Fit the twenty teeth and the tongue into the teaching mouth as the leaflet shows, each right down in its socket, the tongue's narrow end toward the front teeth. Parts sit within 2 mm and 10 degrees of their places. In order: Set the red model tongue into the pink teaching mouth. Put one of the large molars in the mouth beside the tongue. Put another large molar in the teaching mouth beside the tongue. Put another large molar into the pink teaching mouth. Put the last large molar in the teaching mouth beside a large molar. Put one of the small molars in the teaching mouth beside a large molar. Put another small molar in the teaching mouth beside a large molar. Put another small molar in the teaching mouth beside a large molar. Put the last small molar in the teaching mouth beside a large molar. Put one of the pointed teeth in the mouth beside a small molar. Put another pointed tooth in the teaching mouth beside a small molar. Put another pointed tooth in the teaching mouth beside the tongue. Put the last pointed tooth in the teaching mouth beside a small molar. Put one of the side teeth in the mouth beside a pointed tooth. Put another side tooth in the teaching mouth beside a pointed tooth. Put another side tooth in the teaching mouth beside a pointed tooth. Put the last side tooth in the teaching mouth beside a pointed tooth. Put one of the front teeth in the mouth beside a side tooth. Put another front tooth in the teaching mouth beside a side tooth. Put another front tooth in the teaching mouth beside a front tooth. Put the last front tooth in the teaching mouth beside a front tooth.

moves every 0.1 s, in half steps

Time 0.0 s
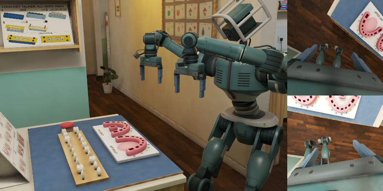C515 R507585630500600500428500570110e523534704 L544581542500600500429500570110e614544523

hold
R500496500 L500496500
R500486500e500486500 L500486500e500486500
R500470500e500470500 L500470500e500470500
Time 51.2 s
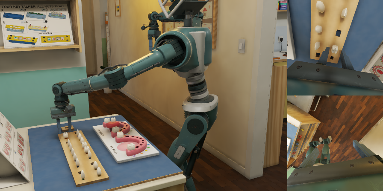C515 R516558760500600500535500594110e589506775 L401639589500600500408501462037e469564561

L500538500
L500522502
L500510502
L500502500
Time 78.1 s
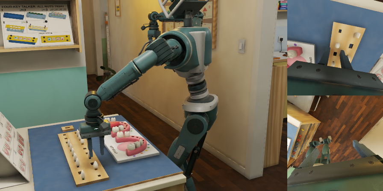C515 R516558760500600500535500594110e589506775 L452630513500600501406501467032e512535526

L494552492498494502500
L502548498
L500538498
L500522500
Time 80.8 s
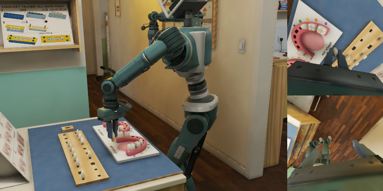C515 R516558760500600500535500594110e589506775 L467623541500600500431500428016e524524525

L561500611502454498500
L561500611502456498500e502498500
L557500607500456498500e494508496
L553502599500458500500e482518498
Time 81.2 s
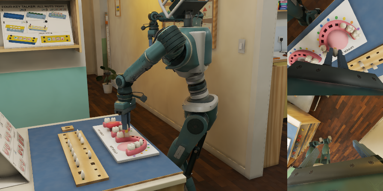C515 R516558760500600500535500594110e589506775 L479623565500600499458499409016e525523525

L543508577500468500500
L527516550502480500500
L514526524502488498500
L506532508
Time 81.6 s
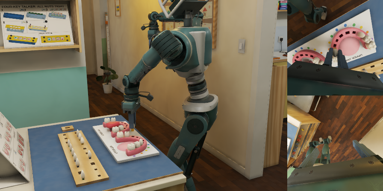C515 R516558760500600500535500594110e589506775 L484627575500600500470500404016e519527525

L500526502
L500514500
L500506498
hold
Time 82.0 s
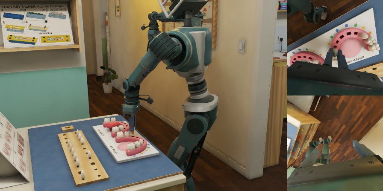C515 R516558760500600500535500594110e589506775 L484630575500600500470500404016e517529525

hold
hold
L498506500500498500500
L498512500
L498516500
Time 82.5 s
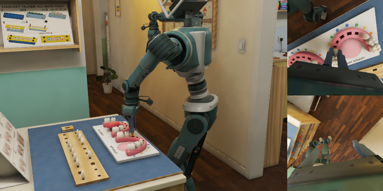C515 R516558760500600500535500594110e589506775 L484632575500600500471500404016e516530525

L500516500
L500520500
L500522500
L500520500
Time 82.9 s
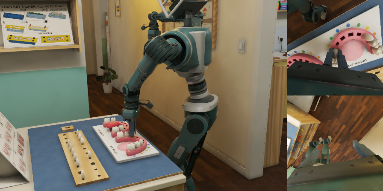C515 R516558760500600500535500594110e589506775 L484637575500600500471500404016e513532526

L500514500
L498508500
hold
hold
L498500500500498500516
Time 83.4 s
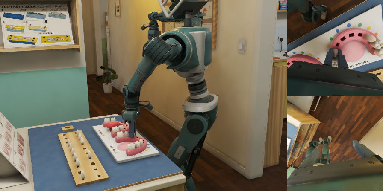C515 R516558760500600500535500594110e589506775 L484638575500600500471500404016e512533526

L498494498
L500476498500500500500
L500456500
L490456500500506500500
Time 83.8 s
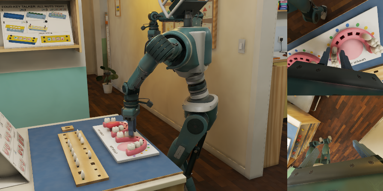C515 R516558760500600500535500594110e589506775 L484633575500600500472500404032e515530526

L474466498500512500500
L442482497500526500500
L412494495500540500500
L392500495500548500500
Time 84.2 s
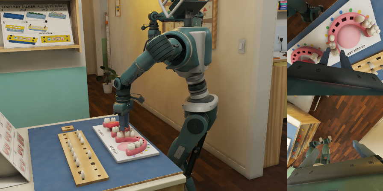C515 R516558760500600500535500594110e589506775 L472628574500600500454500411032e513532526

L382500494500552502500
L378500494500554502500
L378500494500556502500
L380502496500554502500
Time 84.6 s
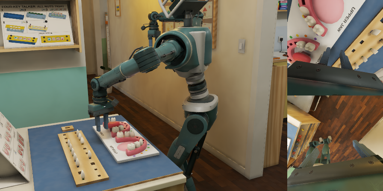C515 R516558760500600500535500594110e589506775 L449628572500600500427500432032e500543530

L388504495500550502500
L414516495498540502500
L442530497498528502500
L470544496e474520520
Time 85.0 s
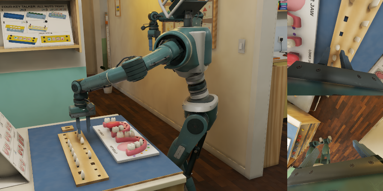C515 R516558760500600500535500594110e589506775 L428631571500600500409501459032e489552537

L490552498500504502500e482514514
L498548500
L500538498
L500522500
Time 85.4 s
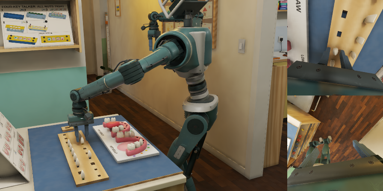C515 R516558760500600500535500594110e589506775 L426641571500600500407500463032e486555539

L500508500
hold
hold
hold
L500500500500500500479
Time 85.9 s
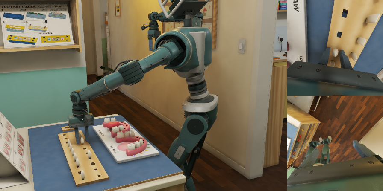C515 R516558760500600500535500594110e589506775 L426643571500600500407500463032e486555539

hold
hold
hold
hold
L500500500500500500494
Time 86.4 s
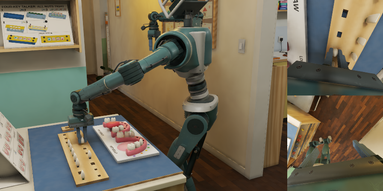C515 R516558760500600500535500594110e589506775 L426643571500600500407500463016e486555539

L500496500
L500490500
L500468500
L500438500
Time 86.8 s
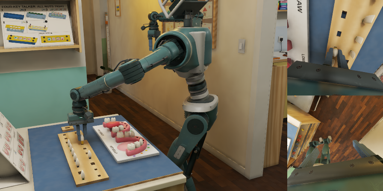C515 R516558760500600500535500594110e589506775 L426638571499600500407500463016e487554539

L510420506500504498500
L524422512500512498500
L544444527498524500500
L571472545500538500500
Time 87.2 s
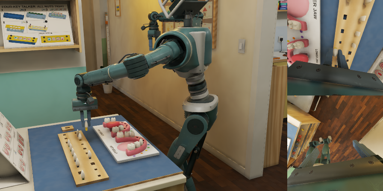C515 R516558760500600500535500594110e589506775 L433623575499600500403499475016e491548535

L589492559500548500500
L599500565500552498500
L603502567500554498500
L603502565500554498500
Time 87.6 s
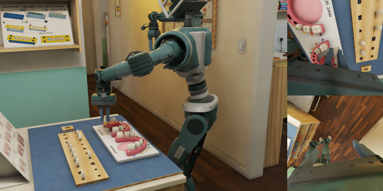C515 R516558760500600500535500594110e589506775 L451623588500600500400500509016e496546532

L599500563500552500500
L591500559500550500500
L573508547500540498500
L544518529500524498500
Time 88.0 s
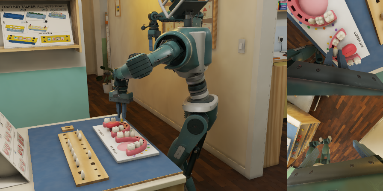C515 R516558760500600500535500594110e589506775 L471624601500600500411500546016e495548533

L522526514502510498500
L508530504
L500526502500500500500
L498516500
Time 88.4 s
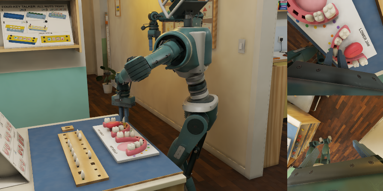C515 R516558760500600500535500594110e589506775 L473630602500600500412500548016e493551534

L500506500
hold
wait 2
L500506500500502500500
L500512500
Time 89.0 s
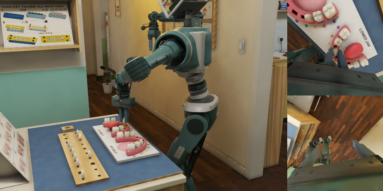C515 R516558760500600500535500594110e589506775 L473630602500600500412500548016e493551534

L500516500
L500518500
L500520500
L500522500
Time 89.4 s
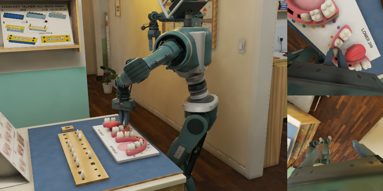C515 R516558760500600500535500594110e589506775 L473634602500600500413500549016e492553535

L500520500
L500516500
hold
L500502500
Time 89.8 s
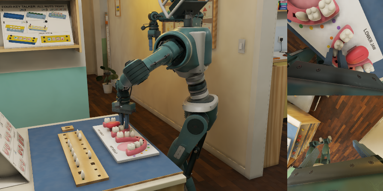C515 R516558760500600500535500594110e589506775 L473638602500600500413500549016e491554535

hold
hold
L500500500500500500516
L500494500
L500476500
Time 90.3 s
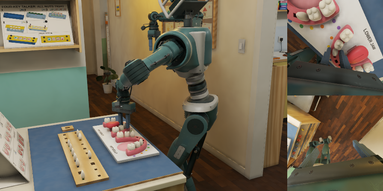C515 R516558760500600500535500594110e589506775 L473637602500600500413500549032e492554535

L498458500
L490458496500496500500
L476468492500488500500
L448482483500474500500
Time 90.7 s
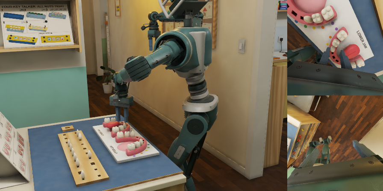C515 R516558760500600500535500594110e589506775 L469629601500600500410500543032e493550534

L420494471500462500500
L402500465500452500500
L394500463500448500500e482500510
L389500461500446500500
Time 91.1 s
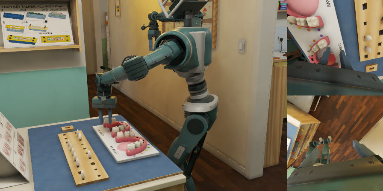C515 R516558760500600500535500594110e589506775 L448628593500600500400500508032e491550535

L389500461500446500500
L393502461500448500500
L400504463500452502500
L422516473500462502500
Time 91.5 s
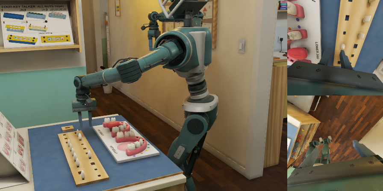C515 R516558760500600500535500594110e589506775 L426629584500600501404501471032e484554540

L448530481498474502500
L474544490498488502500
L490552496500496500500
L498548500
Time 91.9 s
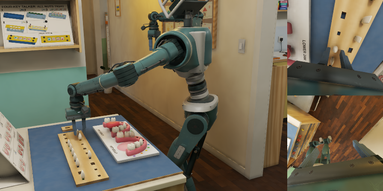C515 R516558760500600500535500594110e589506775 L420639583501600500407501462032e480558545

L500538500
L500522500
L500508500
hold
hold
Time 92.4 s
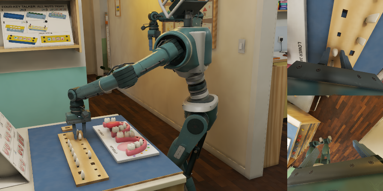C515 R516558760500600500535500594110e589506775 L420643583500600500407500463032e480560546

hold
L500500500500500500479
hold
hold
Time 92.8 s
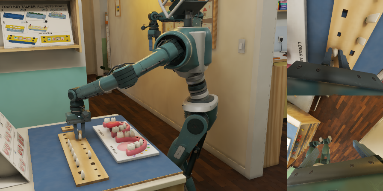C515 R516558760500600500535500594110e589506775 L420643583500600500407500463017e480560546

hold
hold
hold
L500496500500500500494
L502490500
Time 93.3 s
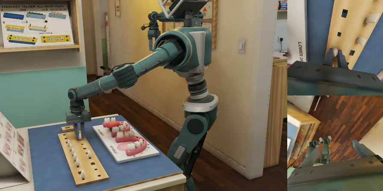C515 R516558760500600500535500594110e589506775 L421642583500600500407500463016e480560546

L502468500
L500438500
L506420506500496502500
L520422518500488500500
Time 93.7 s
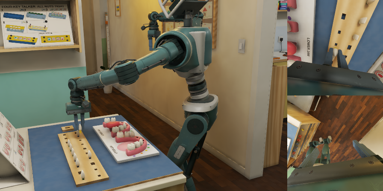C515 R516558760500600500535500594110e589506775 L422629584499600500408499460016e482556543

L541444539500476498500
L565472563500462498500
L581492581500452498500
L589498587500448498500
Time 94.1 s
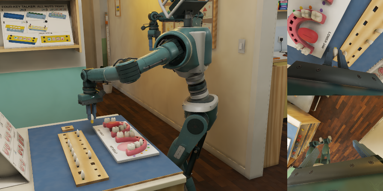C515 R516558760500600500535500594110e589506775 L436623598500600500424500435016e483554541

L591500591500446498500e484510516
L593502591500444498500
L589500587500446498500
L583500581500450498500
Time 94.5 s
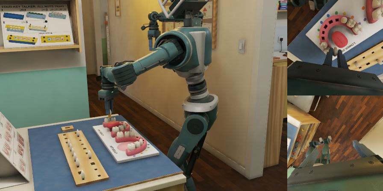C515 R516558760500600500535500594110e589506775 L455623618500600500455500411016e479558546

L565506563500460500500
L541518539500474500500
L520526520502486498500
L508532506
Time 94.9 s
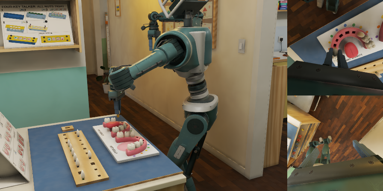C515 R516558760500600500535500594110e589506775 L463626626500600500470500405016e475564552

L500526502500498500500
L500514500
L500506500
hold
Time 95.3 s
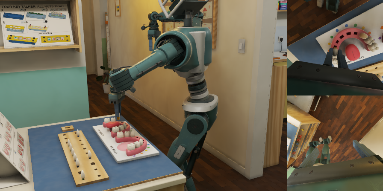C515 R516558760500600500535500594110e589506775 L463630626500600500471500404016e476565553

hold
hold
L498506500
L498512500500502500500
L500516500
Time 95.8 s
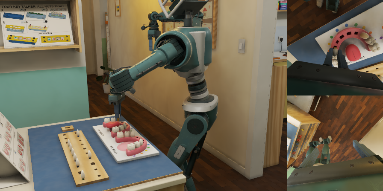C515 R516558760500600500535500594110e589506775 L463632626500600500470500405016e476566553

L500518502
L500522502
L500524500
L500522500
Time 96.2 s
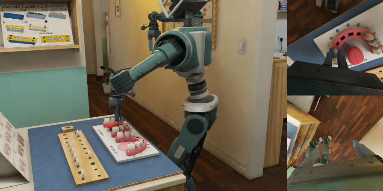C515 R516558760500600500535500594110e589506775 L463636626500600500470500405016e476568553

L500516500
hold
hold
L500502500500500500515
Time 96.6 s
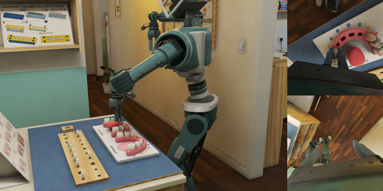C515 R516558760500600500535500594110e589506775 L463638626500600500470500405016e476568554

L500496500500500500512
L500476498
L498456498
L492456490500504500500
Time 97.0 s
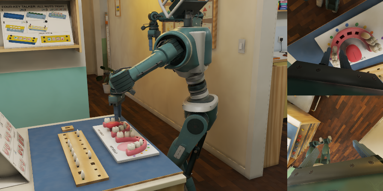C515 R516558760500600500535500594110e589506775 L462632626500600500470500405028e476566553

L482468478500510500500
L457482453500520500500
L435494427500530500500
L421500409500538500500
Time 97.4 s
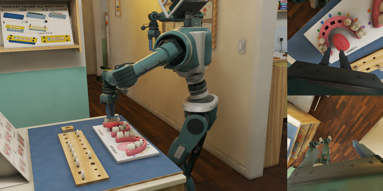C515 R516558760500600500535500594110e589506775 L454628616500600500457500410028e479560546

L415500401500542500500
L411500397500544502500
L411500397500544502500
L411500397500544502500
